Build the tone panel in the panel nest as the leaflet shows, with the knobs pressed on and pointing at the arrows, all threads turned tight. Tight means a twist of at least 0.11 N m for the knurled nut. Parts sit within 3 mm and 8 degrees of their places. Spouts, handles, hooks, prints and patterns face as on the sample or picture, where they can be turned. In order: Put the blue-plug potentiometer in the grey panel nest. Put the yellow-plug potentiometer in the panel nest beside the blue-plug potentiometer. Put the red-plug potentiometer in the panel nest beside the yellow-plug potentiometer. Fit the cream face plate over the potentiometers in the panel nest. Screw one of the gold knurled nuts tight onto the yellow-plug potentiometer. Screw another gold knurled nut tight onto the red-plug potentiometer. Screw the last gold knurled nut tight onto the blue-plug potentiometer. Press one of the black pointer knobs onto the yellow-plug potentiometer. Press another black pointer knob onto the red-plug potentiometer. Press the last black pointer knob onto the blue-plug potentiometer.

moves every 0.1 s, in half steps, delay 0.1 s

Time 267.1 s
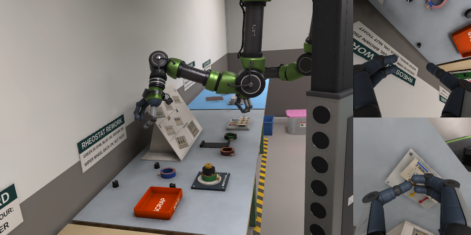C516 R584624696500600500550500413000t500492628i512507631m488510631e647550615 L459581542450587501538523410056t500537634i512464636m488464636e562551541

hold
hold
R504508496500498500500
R507516490501494498500
R507526490
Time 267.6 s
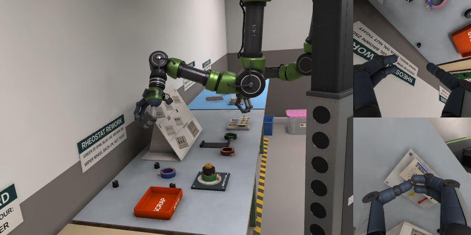C516 R584625696500600500551500414000t500492628i512507631m488510630e647550615 L459581542450587501538523410056t500537634i512464636m488464636e562551541

R505528494
R504526497
R503522499
R501514498
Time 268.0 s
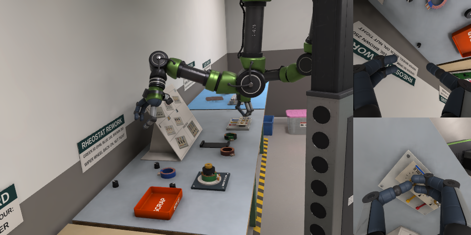C516 R585630695501600500553500415000t500492628i512507631m488510630e647550615 L459581542450587501538523410056t500537634i512464636m488464636e562551541

hold
Rt500502499
R503500499
hold
